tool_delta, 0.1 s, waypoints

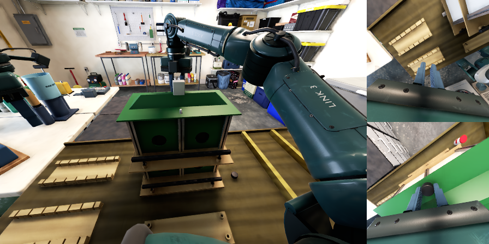R -25 186 496, 0 100 -1, 97 0 -24, 30. L -393 183 266, 1 100 0, 79 0 -62, 14. Base. Head -18 35. Camera 562, 0 58 81, 100 0 0

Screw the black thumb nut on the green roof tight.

R502502500500500537470 L501501499 B500500500 E504500
